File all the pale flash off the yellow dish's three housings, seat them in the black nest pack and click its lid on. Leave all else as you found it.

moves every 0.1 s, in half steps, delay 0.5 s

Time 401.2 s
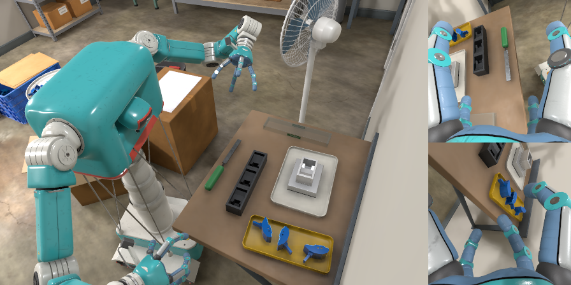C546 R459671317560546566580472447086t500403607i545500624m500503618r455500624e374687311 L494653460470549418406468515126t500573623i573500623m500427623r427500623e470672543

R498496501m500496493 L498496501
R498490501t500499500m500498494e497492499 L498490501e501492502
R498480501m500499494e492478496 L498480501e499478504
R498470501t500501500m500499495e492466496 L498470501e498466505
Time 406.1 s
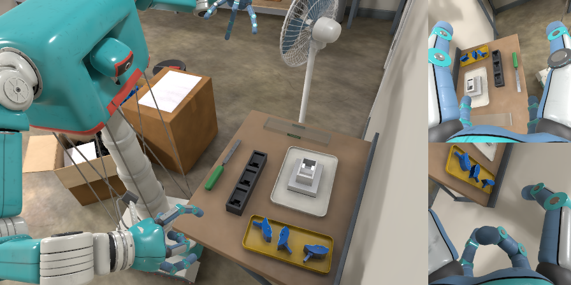C546 R472633309574556538564462433071t500398603i543500624m500483579r457500624e371633311 L494601460470549418406468515126t500573623i573500623m500427623r427500623e469616546

R535512485466518483500e501516515
R534504489465516479500e504518516
R533496498461512476500e504518518
R534488507460508472500e502518518
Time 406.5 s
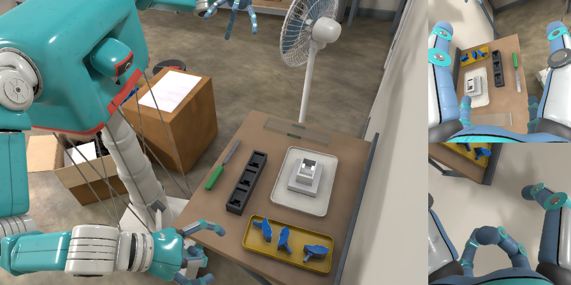C546 R482641302582556511547444432071t500398603i543500624m500483579r457500624e373638314 L494601460470549418406468515126t500573623i573500623m500427623r427500623e469616546

R532478518459504468500e504516516
R531474531455496465500e501516515
R527470550453488464500e501514515
R522470571452480462500e499512515
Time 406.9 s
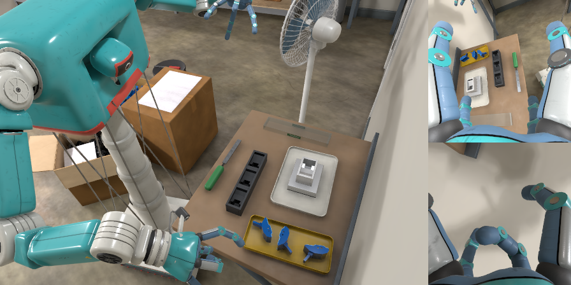C546 R490643300590543488530422445071t500398603i543500624m500483579r457500624e374641317 L494601460470549418406468515126t500573623i573500623m500427623r427500623e469616546

R515476594452470462500e499512515
R507486617453462466500e498512513
R495498638453454470500
R482516656452446475500e498512513
